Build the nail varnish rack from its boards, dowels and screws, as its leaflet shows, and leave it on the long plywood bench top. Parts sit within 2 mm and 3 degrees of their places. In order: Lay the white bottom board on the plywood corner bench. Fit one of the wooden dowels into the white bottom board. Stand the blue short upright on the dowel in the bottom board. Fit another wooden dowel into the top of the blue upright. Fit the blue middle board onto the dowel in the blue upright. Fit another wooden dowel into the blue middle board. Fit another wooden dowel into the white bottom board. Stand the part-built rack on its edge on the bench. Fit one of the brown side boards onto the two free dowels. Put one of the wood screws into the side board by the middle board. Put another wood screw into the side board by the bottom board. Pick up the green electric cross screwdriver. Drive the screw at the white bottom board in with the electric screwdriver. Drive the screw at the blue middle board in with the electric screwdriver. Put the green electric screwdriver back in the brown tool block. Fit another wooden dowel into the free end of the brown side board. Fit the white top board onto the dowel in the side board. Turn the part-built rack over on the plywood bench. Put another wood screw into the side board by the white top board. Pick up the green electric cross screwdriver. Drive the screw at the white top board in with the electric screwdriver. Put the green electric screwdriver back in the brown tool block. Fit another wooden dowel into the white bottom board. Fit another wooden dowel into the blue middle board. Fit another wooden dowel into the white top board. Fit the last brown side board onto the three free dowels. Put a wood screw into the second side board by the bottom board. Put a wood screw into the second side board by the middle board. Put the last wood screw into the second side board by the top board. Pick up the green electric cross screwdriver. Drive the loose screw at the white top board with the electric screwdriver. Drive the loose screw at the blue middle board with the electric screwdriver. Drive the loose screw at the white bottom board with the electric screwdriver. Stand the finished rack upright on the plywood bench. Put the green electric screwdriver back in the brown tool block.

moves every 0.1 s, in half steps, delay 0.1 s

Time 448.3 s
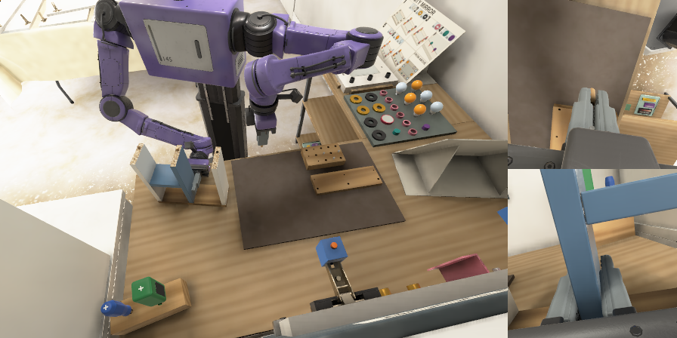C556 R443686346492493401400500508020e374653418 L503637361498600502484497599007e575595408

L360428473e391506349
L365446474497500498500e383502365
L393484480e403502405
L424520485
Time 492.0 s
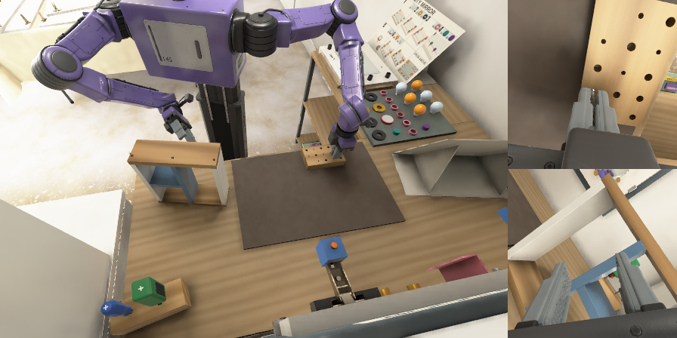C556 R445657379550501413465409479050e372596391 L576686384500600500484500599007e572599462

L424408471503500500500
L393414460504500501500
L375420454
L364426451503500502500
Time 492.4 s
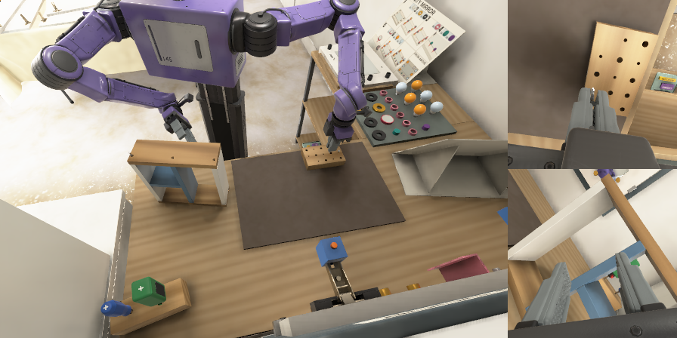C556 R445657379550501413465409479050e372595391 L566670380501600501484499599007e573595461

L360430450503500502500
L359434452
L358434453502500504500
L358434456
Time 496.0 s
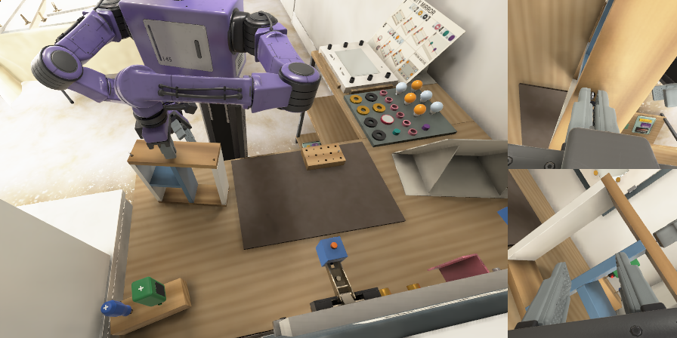C556 R445657379550501413465409479050e372595391 L443634347500600499484501599007e525591361

hold
hold
L500500500500500500513
hold
hold
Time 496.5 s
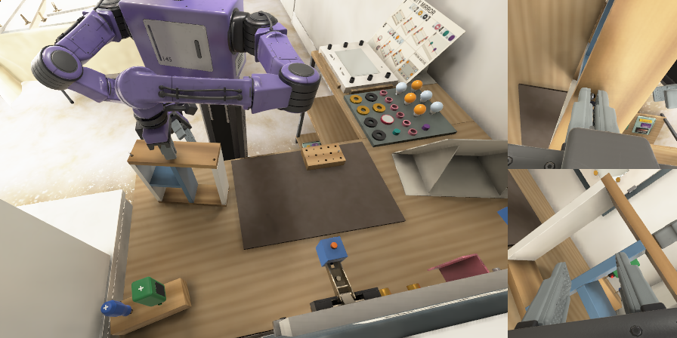C556 R445657379550501413465409479050e372595391 L443635347500600499484501599018e525592361

hold
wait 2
L500496500
L500476500
L504454501
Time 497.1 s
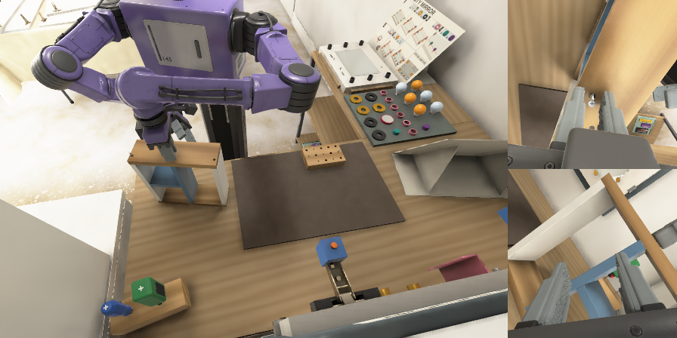C556 R445657379550501413465409479050e372595391 L443635347500600499484501599020e525592361

L519440504
L542442511502500501500
L574464518
L605490523502500504500
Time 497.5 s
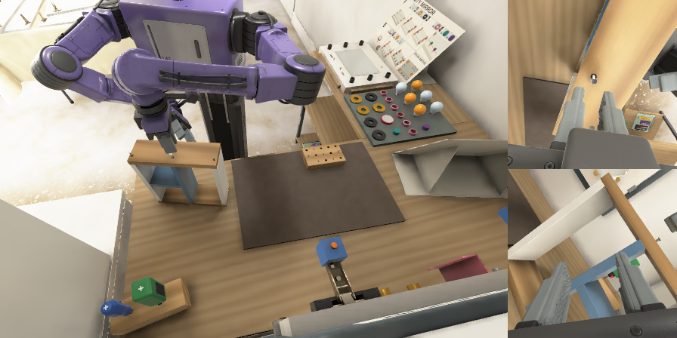C556 R445657379550501413465409479050e372595391 L447626348500600499484501599020e528587363

L628516526504500505500
L640534530504500505500
L646546532505500504500
L646554532503500502500
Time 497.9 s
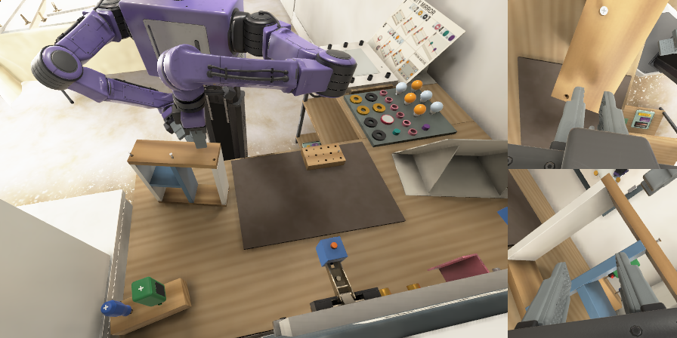C556 R445657379550501413465409479050e372595391 L468628353496600501484499599020e547590371

L645558533504500501500
L643562532504500501500
L642564534504500501500
L644564535
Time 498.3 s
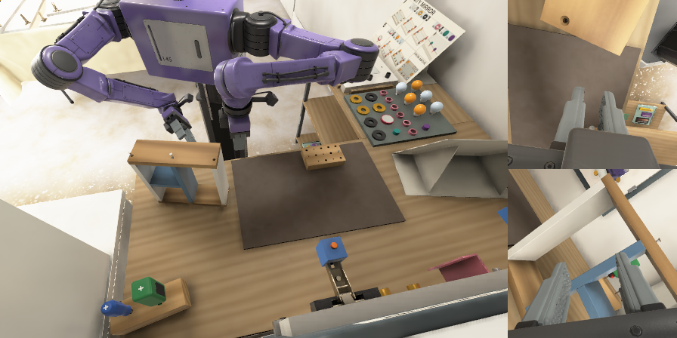C556 R445657379550501413465409479050e372595391 L492638358495600503484497599020e567594392

L642564537503500500500
L643562539e539500662
L642560544e522488661
L642556547
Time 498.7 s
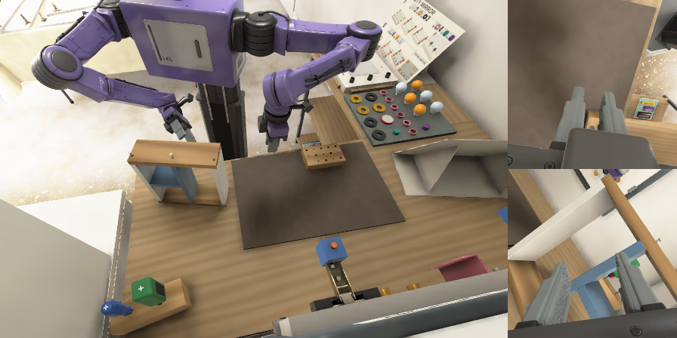C556 R445657379550501413465409479050e372595391 L516648364494600504484495599020e578596418

L644552551501500496500
L645548553499498494500
L644546558
L643544559498500493500
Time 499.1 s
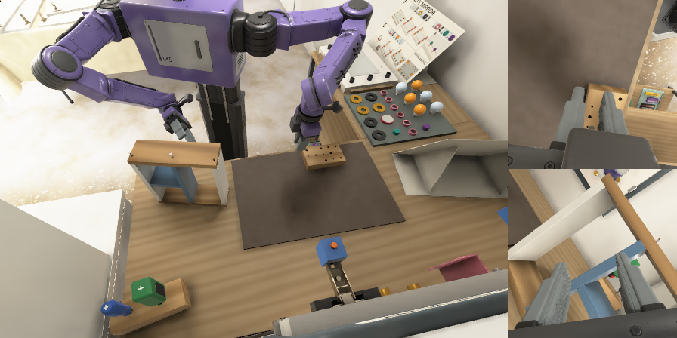C556 R445657379550501413465409479050e372595391 L540657373495600504484495599020e578594444

L641544563496500495500e462478604
L639546564495500494500
L637552565496500495500
L629558564496502495500
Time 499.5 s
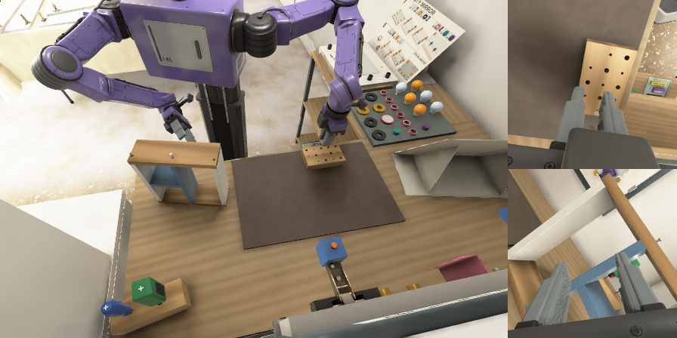C556 R445657379550501413465409479050e372595391 L564665384497600501484498599020e572591463

L608570553496500495500
L582578541
L548576523
L520564510
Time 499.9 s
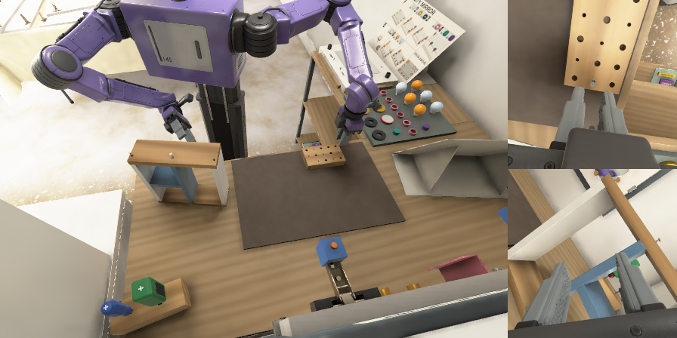C556 R445657379550501413465409479050e372595391 L581677392499600500484500599020e568592470

L504540501
L500520500
hold
hold
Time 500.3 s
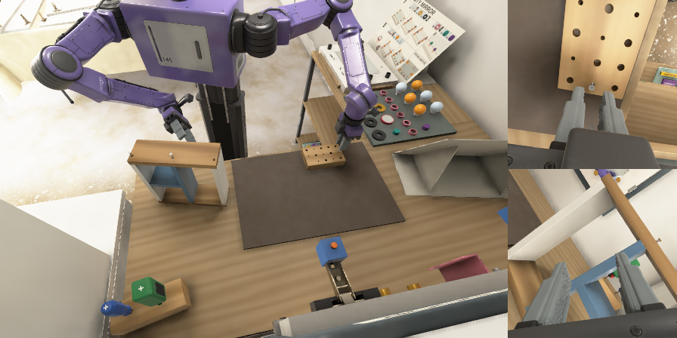C556 R445657379550501413465409479050e372595391 L583684393500600500484500599020e569595469

hold
hold
L498518499500502500500
L498536499
L500548497501502498500
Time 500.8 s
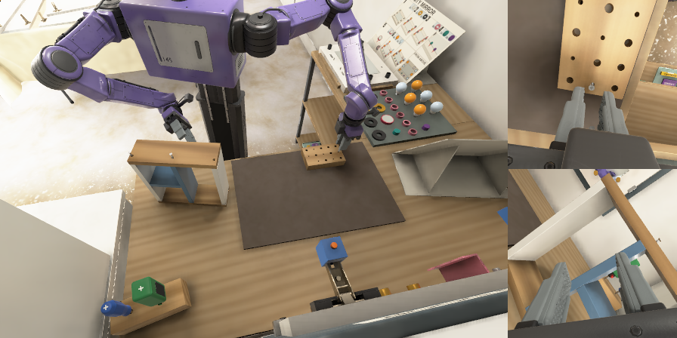C556 R445657379550501413465409479050e372595391 L583684393500600500484500599020e569595469

L500546497
L498530499
L500514500500500500500
Le502494497
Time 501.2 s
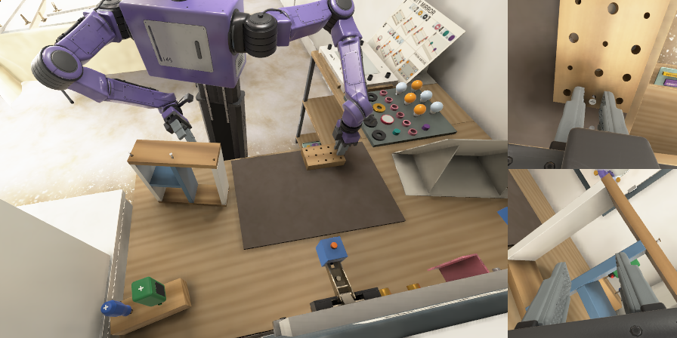C556 R445657379550501413465409479050e372595391 L583692393500600500485500599020e570598466

L499500502
hold
hold
L500500500500500500480
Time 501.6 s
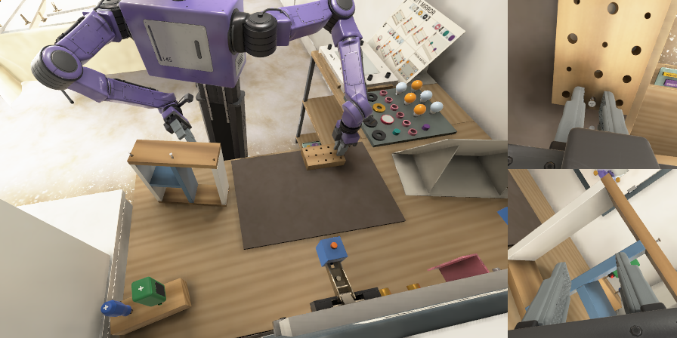C556 R445657379550501413465409479050e372595391 L583692393500600500485500599020e571597466

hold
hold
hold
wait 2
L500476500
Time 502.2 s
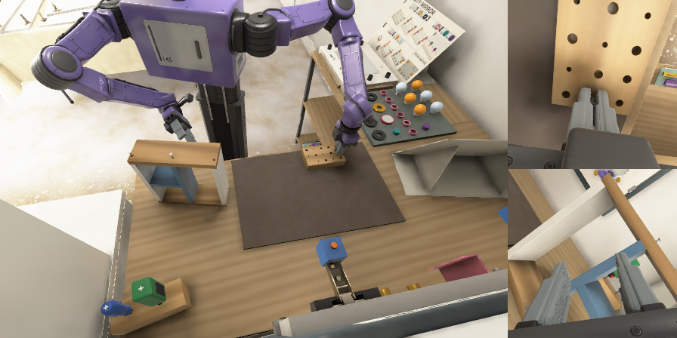C556 R445657379550501413465409479050e372595391 L583692393500600500485500599007e571597466

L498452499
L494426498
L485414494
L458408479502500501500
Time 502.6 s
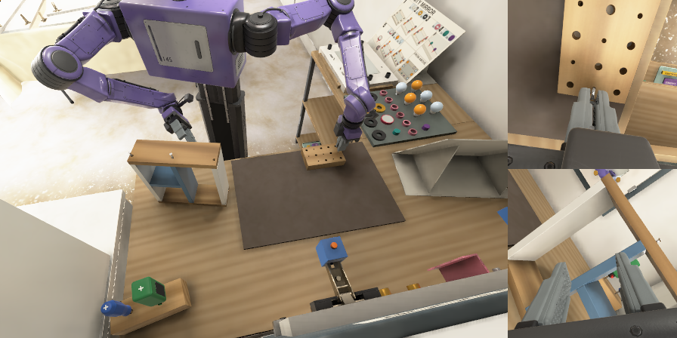C556 R445657379550501413465409479050e372595391 L582684393500600500485500599008e570595468

L430410463
L401416449
L383426440503500502500
L369434435
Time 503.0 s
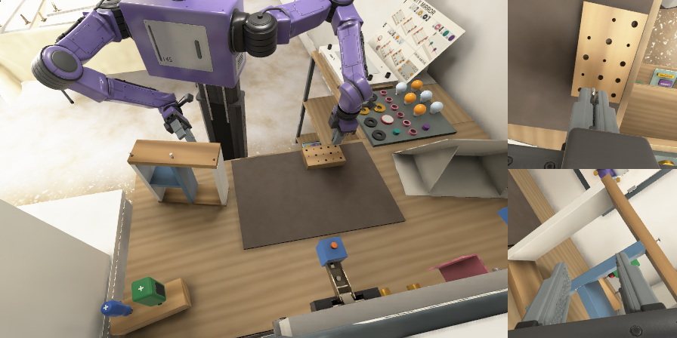C556 R445657379550501413465409479050e372595391 L571669386500600500485500599007e569591468

L365442434503500502500e537502413
L362444434
L362444437502500504500
L361442439
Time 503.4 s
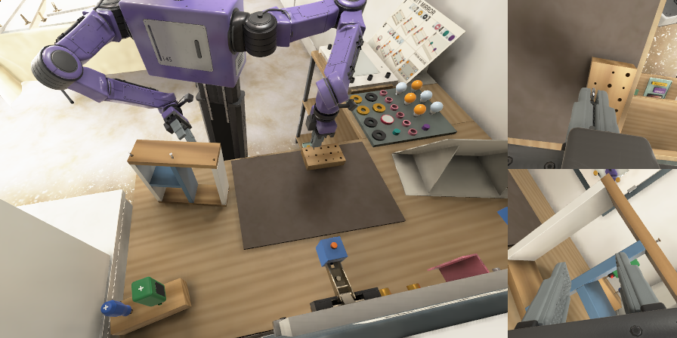C556 R445657379550501413465409479050e372595391 L549659375500600502485498599007e575591455

L362438441
L365432444499500504500
L367426448
L369422452
